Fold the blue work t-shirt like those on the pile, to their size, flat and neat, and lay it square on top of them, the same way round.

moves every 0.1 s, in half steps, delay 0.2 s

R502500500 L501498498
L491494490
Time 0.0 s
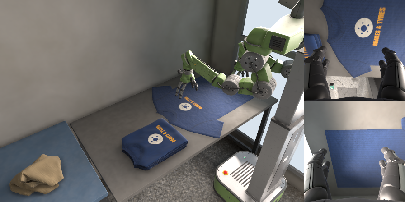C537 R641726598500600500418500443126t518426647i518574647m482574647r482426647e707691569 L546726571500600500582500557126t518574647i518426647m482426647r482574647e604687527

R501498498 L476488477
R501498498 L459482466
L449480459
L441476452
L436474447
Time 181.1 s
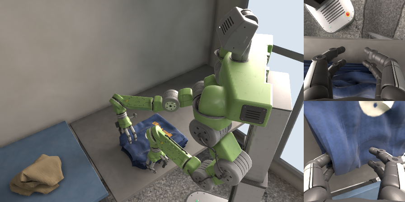C537 R449754495517595475555470422070t518456647i518543646m482543647r482457646e515689499 L490765449500600500418500443043t518529646i518470647m482471647r482529647e545711395

R502488501
R499488504t500501500
R496488509r500499500 Lr500499500
R495488514r500499500
R492490516
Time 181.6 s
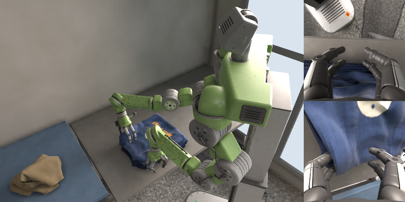C537 R449751496518595475555469422070t518457647i518543646m482543647r482458647e514688499 L490765450500600500418500443043t518529646i518470647m482471647r482529647e545711395

R492490516
R490488519 Lm500499500
R492488520
R494486518
R495484515
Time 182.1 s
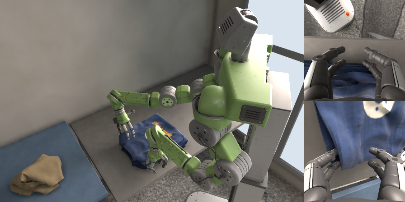C537 R446749500518595475555469422069t518457647i518543646m482543647r482457647e510683502 L490765450500600500418499443043t518529646i518470647m482471647r482529647e545711395

R495482514
R497482513
R498482511
R500482510
R502480508
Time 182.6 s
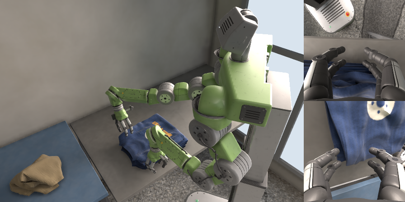C537 R444745504518595475555469422069t518457647i518543646m482543647r482457647e508679504 L490765450500600500418500443043t518529646i518470647m482471647r482529647e545711395

R502480508
R502480508
R503482505
R505482503
R505486503
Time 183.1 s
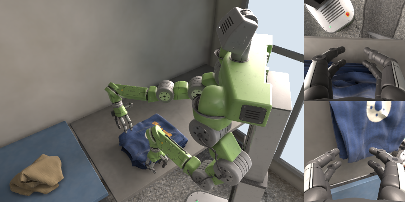C537 R444740506518595475555469422069t518457647i518543646m482543647r482457647e508677505 L490765450500600500418500443043t518529646i518470647m482471647r482529647e545711395

R504490501
hold
hold
hold
L507496494
L513492487
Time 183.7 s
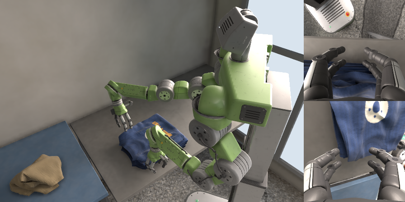C537 R444739506518595475555469422069t518457647i518543646m482543647r482457647e508676505 L490765450500600500418500443043t518529646i518470647m482471647r482529647e545711395

L515488484
L512486489
L509478494
L509472496
L508466498
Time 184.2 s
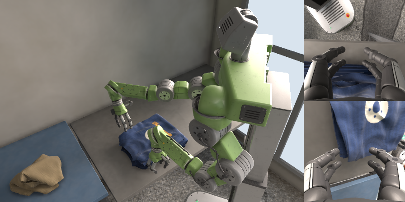C537 R444739506518595475555469422069t518457647i518543646m482543647r482457647e508676505 L493763447499600500418499443043t518529646i518470647m482470647r482529647e547709393

L508462500
L509460502
L509460504
L508460508
L507462511
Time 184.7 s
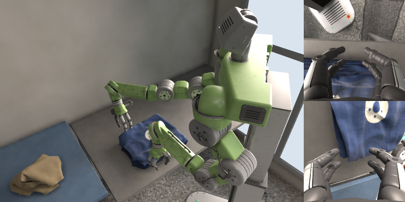C537 R444739506518595475555469422069t518457647i518543646m482543647r482457647e508676505 L494754447499600500418499443043t518529646i518470647m482470647r482529647e547705392

L506464515
L506464517
L506466517
L506468517
L507470519
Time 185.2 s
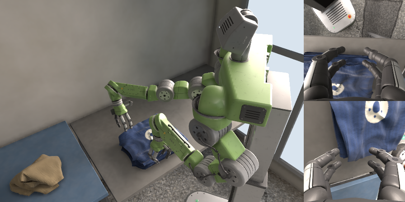C537 R444739506518595475555469422069t518457647i518543646m482543647r482457647e508676505 L495744451499600500418499443043t518529646i518470647m482470647r482529647e545700395

L504472518
L502476518
L502480518
L502482518
L501484514e489498515
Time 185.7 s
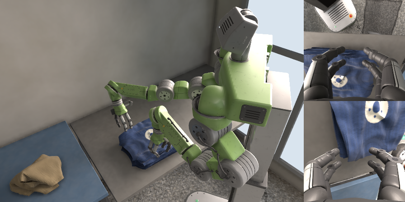C537 R444739506518595475555469422069t518457647i518543646m482543647r482457647e508676505 L496737455499600500418499443043t518529646i518470647m482470647r482529647e542696398

L502490508e492502510
Le495502505
hold
hold
R504500499500494502500t500506500i500494500m500494500r500505500
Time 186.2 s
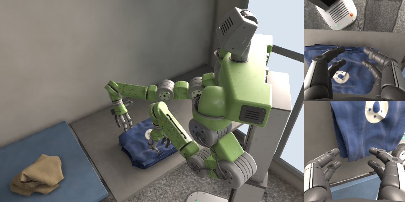C537 R444739506518595475555469422069t518457647i518543646m482543647r482457647e508676505 L496735458500600500418499443043t518529646i518470647m482470647r482529647e541696400

R506500499501486504500t500511500i500489500m500489500r500511500
R508498498501478504500t500512500i500488500m500488500r500512500
R506498499501476506500t500502500i500497500m500497500r500503500
R505498497501474506500t500507499i500490498m500490498r500510498
R507500496501472506500t500501500i500499500m500499500r500501500
R510498498501470506500t500506499i500492499m500492499r500508499
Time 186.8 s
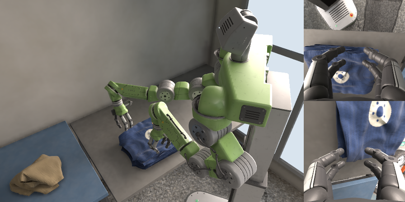C537 R445739506518596478567472431049t518468647i518532647m482533647r482467647e509677503 L496735458500600500418499443043t518529646i518470647m482470647r482529647e541696400

R510498498502468508500t500500501i500501501m500501501r500500501
R508498498502466508500
R507498496502464508500
R509498496502464508500m500501500r500499500
R510500498502464508500
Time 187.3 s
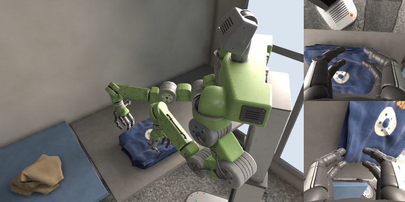C537 R446739506517597484585477453041t518471647i518529647m482529647r482472647e512678501 L496735458500600500418499443043t518529646i518470647m482470647r482529647e541696400

R510500498502462508500
R510500498502462508500
R510500498502462510500
R510498498502462510500
R509498496502462508500
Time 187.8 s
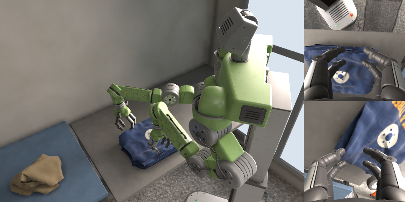C537 R448739505514599491597484484042t518471647i518529647m482529647r482471647e516680499 L496735458500600500418500443043t518529646i518470647m482470647r482529647e541696400

R509498496502462508500
R508500498502464508500
R508500498502466508500
R508500498500466508500
R510498498499466506500
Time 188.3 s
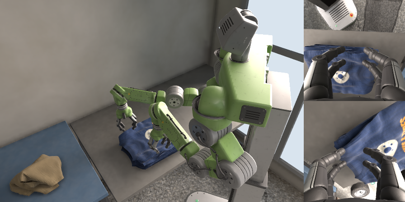C537 R449739505509600497598492517042t518471647i518529647m482529647r482471647e521682497 L496735458500600500418500443043t518529646i518470647m482470647r482529647e541696400

R510498498501468506500
R508500498501472506500
R508500498501474506500
R506498499501476506500
R506500499501478506500
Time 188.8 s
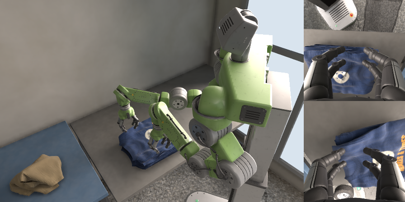C537 R451739504503600499590497544042t518471647i518529647m482529647r482471647e525684496 L496735458500600500418500443043t518529646i518470647m482470647r482529647e541696400

R506500499501482504500
R506506499500488502500
R504510499
R504516499
R504518499
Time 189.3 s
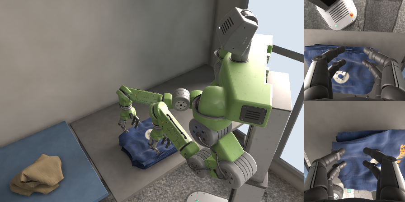C537 R452740504500600500582500558042t518471647i518529647m482529647r482471647e528686495 L496735458500600500418499443043t518529646i518470647m482470647r482529647e541696400

R504520501
R504524501
R500524502
R499524504
R497522507
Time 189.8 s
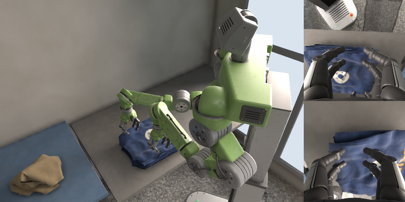C537 R452746504500600500582500558042t518471647i518529647m482529647r482471647e528689495 L496735458500600500418499443043t518529646i518470647m482470647r482529647e541696400

R496520509
R494518510
R494516510
R496512509
R496510509
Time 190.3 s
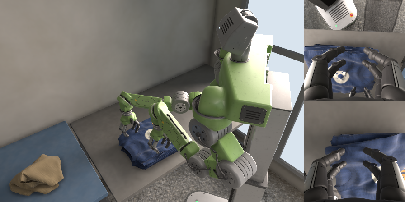C537 R450752506500600500582500558042t518471647i518529647m482529647r482471647e527690496 L496735458500600500418499443043t518529646i518470647m482470647r482529647e541696400

hold
hold
hold
hold
hold
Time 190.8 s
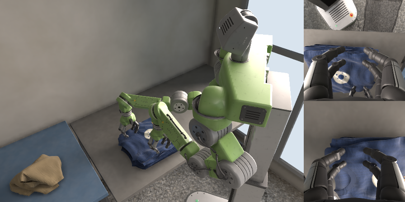C537 R449753508500600500582500558042t518471647i518529647m482529647r482471647e526690497 L496735458500600500418499443043t518529646i518470647m482470647r482529647e541696400

R500500502
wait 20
R500502502
R499504502
R500506502
R500504502
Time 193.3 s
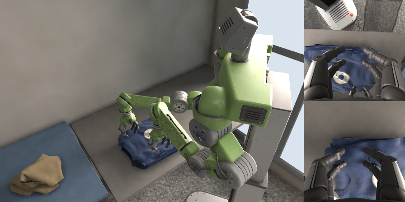C537 R449754508500600500582500558042t518471647i518529647m482529647r482471647e525690497 L496735458500600500418499443043t518529646i518470647m482470647r482529647e541696400

Rt500500499
Ri500501500
R502502500
hold
Rr500499500
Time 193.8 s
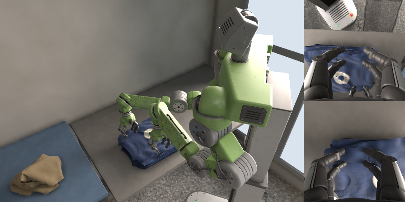C537 R449755509500600500582500558042t518471646i518529646m482529646r482471647e525690497 L496735458500600500418499443043t518529646i518470647m482470647r482529647e541696400

hold
R502498501
R502490501
R502482501
R502474500
R502470500
R504466499
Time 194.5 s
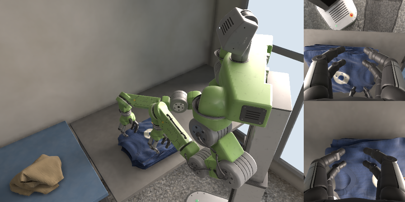C537 R449752509500600500582500558042t518471646i518529646m482529646r482471647e525689497 L496735458500600500418500443043t518529646i518470647m482470647r482529647e541696400

R506466501
R510466506
R514466509i500499500
R520468514
R525468519
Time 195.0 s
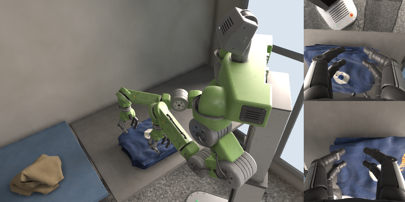C537 R450744510500600500582500558042t518471646i518530646m482529646r482471647e527687497 L496735458500600500418500443043t518529646i518470647m482470647r482529647e541696400

R532472521
R532474523
R532478521
R529480520
R529484520
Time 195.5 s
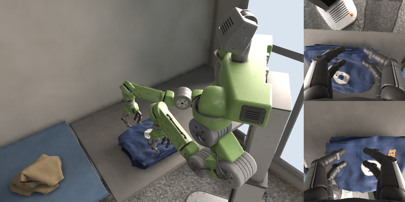C537 R456737515499600500582501558042t518471646i518529646m482529646r482471647e532685499 L496735458500600500418500443043t518529646i518470647m482470647r482529647e541696400

R527484518
R527488518
R526490516
R524492515
R519492512
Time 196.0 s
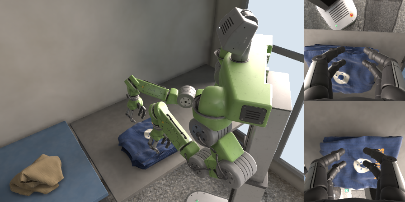C537 R463733520500600500582500558042t518471646i518529646m482529646r482471647e537685500 L496735458500600500418500443043t518529646i518470647m482470647r482529647e541696400

R512496507
hold
hold
hold
R501494498e500500498 L502494500e500496500
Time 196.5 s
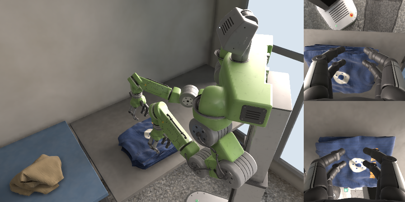C537 R466732522500600500582500558042t518471646i518529646m482529646r482471647e539684501 L496735458500600500418499443043t518529646i518470647m482470647r482529647e541696400

R501480498e500488498 L502482500e500484500
R502464500e498474500 L502466500e499470502
R502456500e498464500 L504458499e499464502
R502460500e498464500 L503460497e499464502
R502464500e498464500 L501464498e498464500
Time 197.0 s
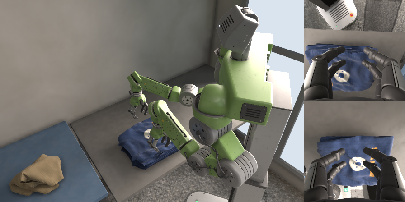C537 R466727522500600500582500558042t518471646i518529646m482529646r482471647e539680501 L496730458499600500418499443043t518529646i518470647m482470647r482529647e541690400

R502464500e500464500 L502466500e499464502
R502464500e500464500 L502464500e499464502
R502466500e500466500 L502464500e498466500
R501466498e500466500 L502466500e500466500
R501470498e501468498 L502472500e500470500
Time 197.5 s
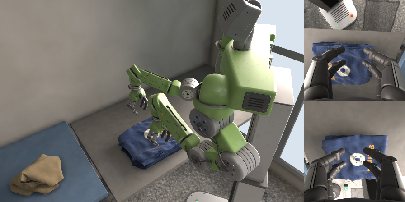C537 R466718522500600500582500558042t518471646i518529646m482529646r482471647e539671501 L496720458500600500418499443043t518529646i518470647m482470647r482529647e541681400

Re501478498 Le500482500
hold
L501498498
hold
hold
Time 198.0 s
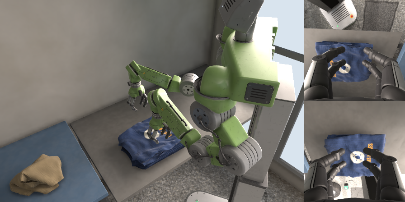C537 R466714522500600500582500558042t518471646i518529646m482529646r482471647e539666501 L496716458500600500418499443043t518529646i518470647m482470647r482529647e541677400

R509496504t500497500i500504500m500503500r500497500 L501500498t500503501i500497500m500497500r500504500
R518496508500502500500t500491500i500509500m500509500r500491500 L501500494t500509501i500492500m500492500r500509500
R523496511t500486500i500514500m500514500r500486500 L500498492t500514500i500487499m500487500r500514500e500506500
R523498511500504500500t500483500i500517500m500517500r500483500 L500498490t500516500i500483500m500483500r500517500e500508500
R526498512t500483500i500518500m500518500r500482500 L500498490t500517500i500482500m500482500r500518500e500506500
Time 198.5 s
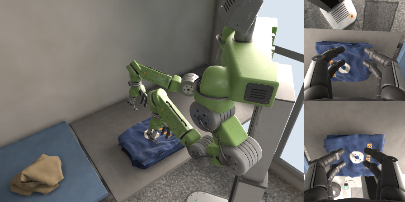C537 R468713523500600500582500557053t518465646i518534647m482534647r482465647e541666501 L496716457500600500418500443054t518535647i518466647m482466647r482534647e541677399

R526498512500502500500t500483500i500518500m500518500r500482500 L500498490t500517500i500482500m500482500r500518500
R528496514500502500500t500484501i500518500m500518500r500482500 L499498488t500519500i500482500m500482500r500518500
R530498515500504500500t500485501i500518500m500518500r500482500 L499500488t500517499i500482499m500482499r500518499
R533496517t500487500i500515499m500514499r500486499 L499500488t500512500i500485499m500485499r500515499
R533498517502504500500 L499500486t500506500
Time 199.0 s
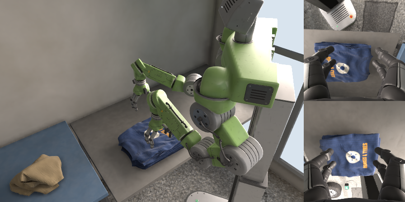C537 R474713527500600500583501555109t518437647i518562647m482563647r482437647e546667502 L495716455500600500418500443111t518564647i518437647m482438647r482562647e542678398

R535498518t500495499i500503500m500503500 L499498486t500503500i500497500
R535498518500504500500r500499500 L499498486
R535496518t500499500 L497498486
R535496518500504498500t500501500 L496500484
R538496520 L498500484
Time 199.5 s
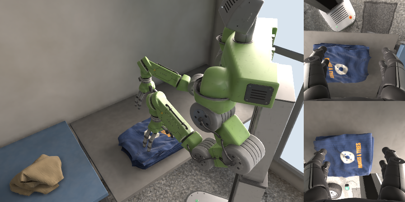C537 R483712532499600500585501552126t518425646i518574647m482574647r482426646e552668502 L494716451500600500418500443126t518574647i518426647m482425646r482575646e543678397

R538498520500504500500 L498500484
R538498520500504500500 L498498484
R538498520500504500500 L496498484
R538496520500504500500 L497498486
R538498520 L499500486
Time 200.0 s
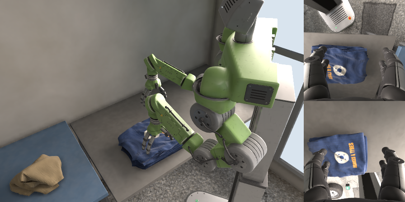C537 R492712538499600500587501549126t518426646i518574647m482574647r482426646e558668501 L493716448500600500418500443126t518574647i518426647m482425646r482575646e544679395

R535496518501504498500 L499500486
R535498518501504498500 L498500484
R535498516500504500500 L497498486
R533498517500504500500 L497498486
R533496517 L499498486
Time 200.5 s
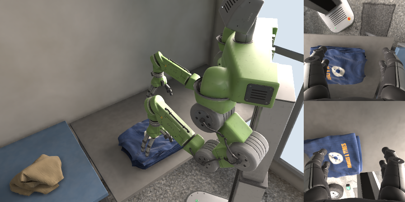C537 R501712543500600500588500547126t518426646i518574647m482574647r482426646e563670501 L492716444500600500418500443126t518574647i518426647m482425646r482575646e546679394

R530496515 L499500486
R528498516500502500500 L499500488
R528498514500504500500 L499500488
R526498512 L500500490
R523498511 L500500490
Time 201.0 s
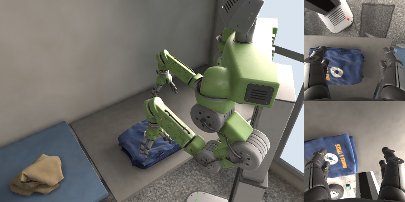C537 R508711548499600500590501544126t518426646i518574647m482574647r482426646e566671501 L492716441500600500418500443126t518574647i518426647m482425646r482575646e547679394

R521498510500502500500 L500498490
R518498508 L500498492
R514498505
hold
hold
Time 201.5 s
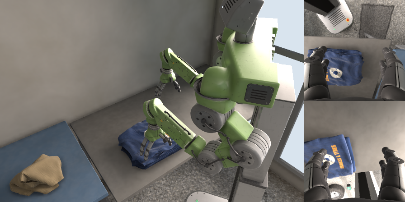C537 R513711551499600500590501543126t518426646i518574647m482574647r482426646e568671501 L491716439500600500418500443126t518574647i518426647m482425646r482575646e548679393

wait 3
R501498498
hold
Re493516506
R501498498500502500500
hold
hold
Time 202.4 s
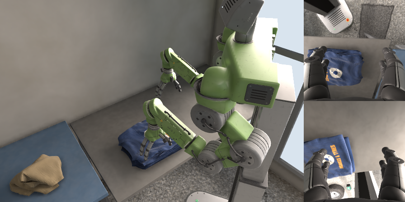C537 R513711551499600500590501543126t518426646i518574647m482574647r482426646e567672501 L491716439500600500418499443126t518574647i518426647m482425646r482575646e548679393

hold
hold
hold
hold
hold
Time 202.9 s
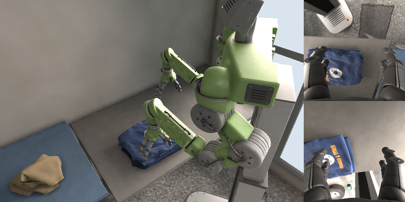C537 R513711551499600500591501542126t518426646i518574647m482574647r482426646e567672501 L491716439500600500418499443126t518574647i518426647m482425646r482575646e548679393

hold
hold
hold
